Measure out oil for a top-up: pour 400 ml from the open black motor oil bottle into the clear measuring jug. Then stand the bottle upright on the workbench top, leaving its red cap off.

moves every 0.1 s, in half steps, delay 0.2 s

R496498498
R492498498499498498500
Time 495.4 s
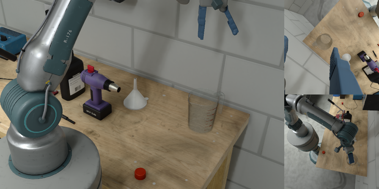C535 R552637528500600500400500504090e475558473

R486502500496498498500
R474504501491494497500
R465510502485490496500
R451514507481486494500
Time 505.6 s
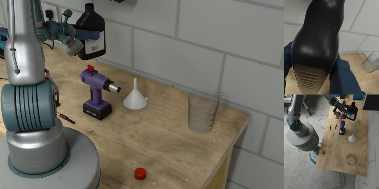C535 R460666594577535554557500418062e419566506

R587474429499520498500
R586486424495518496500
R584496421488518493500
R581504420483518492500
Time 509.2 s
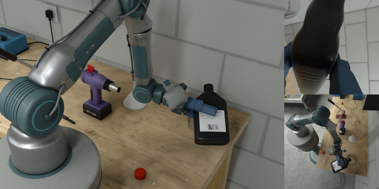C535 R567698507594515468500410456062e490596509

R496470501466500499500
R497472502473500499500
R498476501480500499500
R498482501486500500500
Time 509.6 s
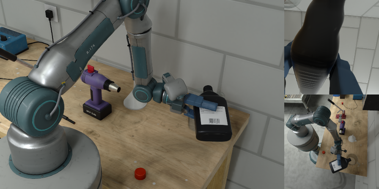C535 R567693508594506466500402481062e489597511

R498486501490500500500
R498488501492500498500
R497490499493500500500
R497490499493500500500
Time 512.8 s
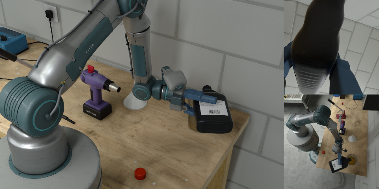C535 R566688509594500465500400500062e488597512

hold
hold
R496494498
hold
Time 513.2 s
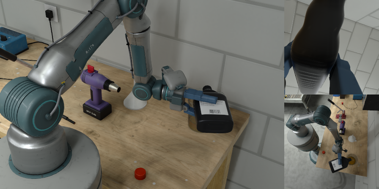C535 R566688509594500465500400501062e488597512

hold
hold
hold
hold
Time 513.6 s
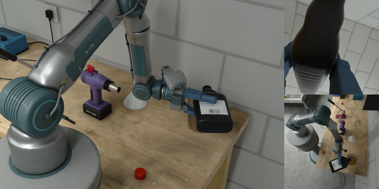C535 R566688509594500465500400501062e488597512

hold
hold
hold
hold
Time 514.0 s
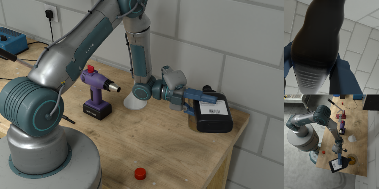C535 R566688509594499465500400501062e488597512

hold
hold
hold
hold
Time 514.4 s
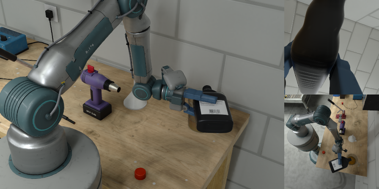C535 R566688509594499465500400501062e488597512

hold
hold
hold
hold
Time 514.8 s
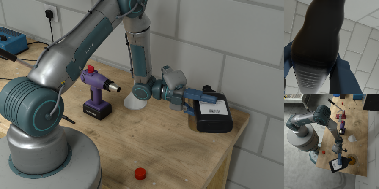C535 R566688509594499465500400501062e488597512

hold
R498498497
R498504494510500500500
R499512491522500500500
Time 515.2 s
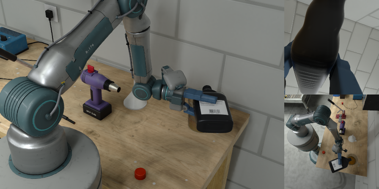C535 R566688509594499465500400501062e488597512

R498520489529500500500
R498524489533500499500
R497524492536500500500
R497520495536500500500
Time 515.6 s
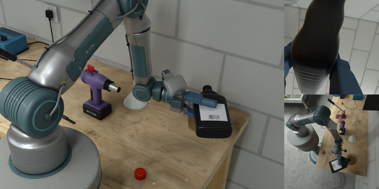C535 R566692508594505465500401484062e489597511

R496516498536500500500
R493516497536502500500
R489514495536504500500
R486512493535504498500
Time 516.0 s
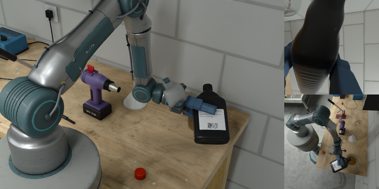C535 R566697507594515468499410457062e489596510

R479514490535506498500
R474516486533508499500
R473516485532510497500
R474518484534512496500
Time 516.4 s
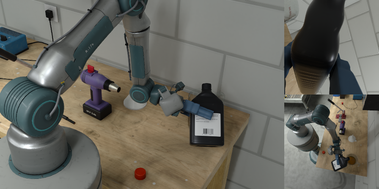C535 R563701506593522470496425434062e489594509

R474518484534512496500
R475516485534510496500
R475516485535510495500
R475516485534512494500
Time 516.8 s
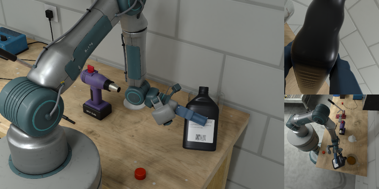C535 R558706503591528469489444418062e488594510

R479516487534512494500
R480514489534510494500
R480514489533508492500
R482514491533510492500
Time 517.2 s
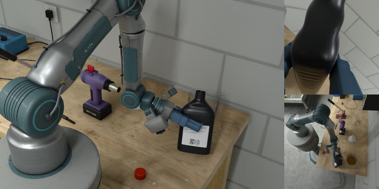C535 R553710501590532470480469407062e487595511

R484512491530510491500
R486510493527508494500
R488508493518506495500
R492504496511504498500
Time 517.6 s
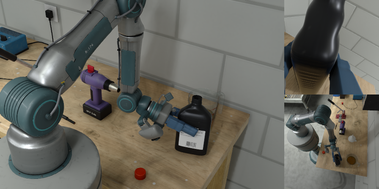C535 R550714499590534471472492404062e487597513

R495500496506502498500
hold
hold
R499494498
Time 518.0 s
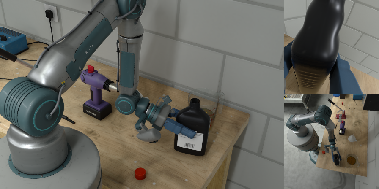C535 R549716499589534472470500405062e487598513

hold
R497494499502500499500
R496498498
R496502498
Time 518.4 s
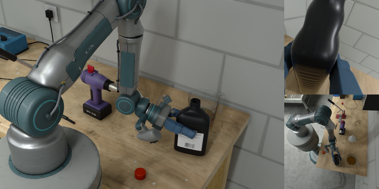C535 R549716499589534471470500405062e487598513

R499506498
R499508498
R499508498
R496508498
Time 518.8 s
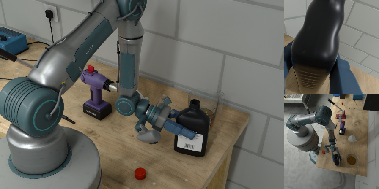C535 R549717499590534472470500405062e488600514

R496506498
R496496498
hold
hold
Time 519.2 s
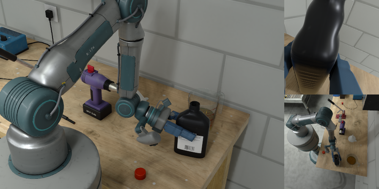C535 R549719499590534472470500405062e488602515

hold
R499496498
hold
R499498498500500500528
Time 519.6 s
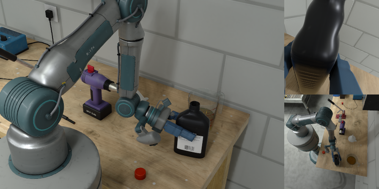C535 R549719499590534471470500405062e488601514

hold
hold
hold
R496496498
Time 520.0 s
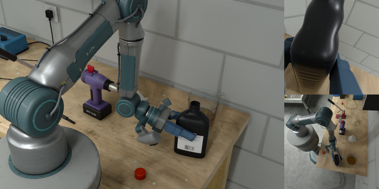C535 R549719499590534471470500405085e488602514

R493492493
R488486489
R476472490
R462454494
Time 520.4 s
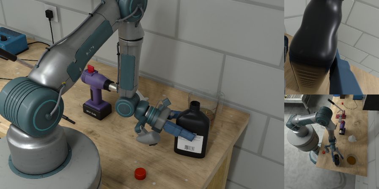C535 R548718498589534471470500405090e488601514

R451436502
R445426508
R442420511
R441418513
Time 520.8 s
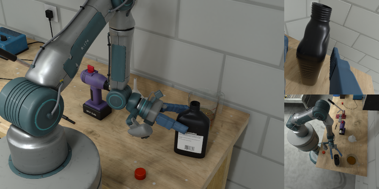C535 R540707498590534472470500405090e481592514

R447426514
R457438512
R470456509
R481472504
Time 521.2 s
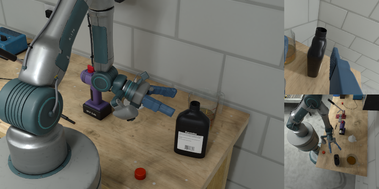C535 R529692501590535472470500405090e466576509

R490484500
hold
hold
hold
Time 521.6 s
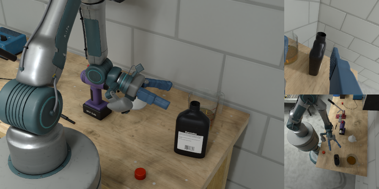C535 R525686502590534472470500405090e460571506

R497498499
hold
hold
hold
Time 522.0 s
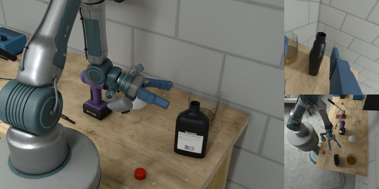C535 R525687503590534472470500405090e460571506

hold
hold
hold
hold
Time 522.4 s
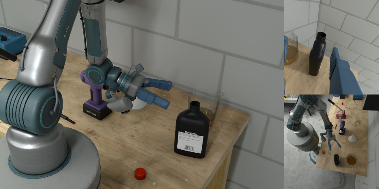C535 R525687503590534472470500405090e460571506

hold
hold
hold
hold
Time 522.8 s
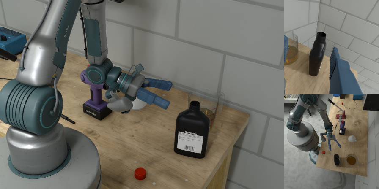C535 R525687503590534472470500405090e460571506

hold
hold
hold
hold
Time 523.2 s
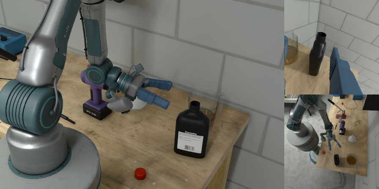C535 R525687503590534472470500405090e460571506

done
